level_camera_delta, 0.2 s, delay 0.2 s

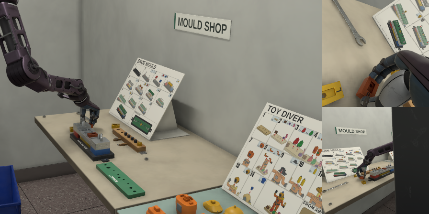R -278 561 1724, 1 100 0, 54 0 84, 30, tips 13 17 104, 20 60 105, 5 60 105, -8 34 52, -17 33 47. Base. Camera 594, 1 27 96, 100 -4 0

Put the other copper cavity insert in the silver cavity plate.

R507425465500512500485t500509498i499495499m500495499r500500497l500500497 B500500500
